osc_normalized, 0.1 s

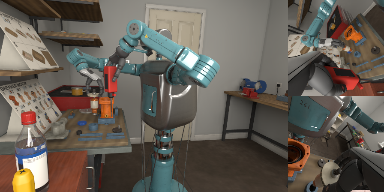R 490 32 219, 0 0 -100, -71 71 0, 62, tips 15 8 125, 22 85 125, 4 84 125. L 459 270 325, 35 8 -93, -23 97 0, 36, tips 16 -21 124, 22 -72 125, 4 -72 125. Base. Camera 644 979 392, -43 -88 -19, -90 43 3

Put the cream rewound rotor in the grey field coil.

[-0.056, -0.059, 0.126, 0.000, -0.003, -0.015, 0.03, 0.000, 0.000, 0.000, 0.000, 0.000, 0.000, 0.000, 0.000, 0.000, 0.000, 0.000, 0.000, 0.000, 0.000, 0.000, 0.56, 0.000, 0.000, 0.000, 0.000, 0.000, 0.000, 0.000, 0.000, 0.000, 0.000, 0.000, 0.000]
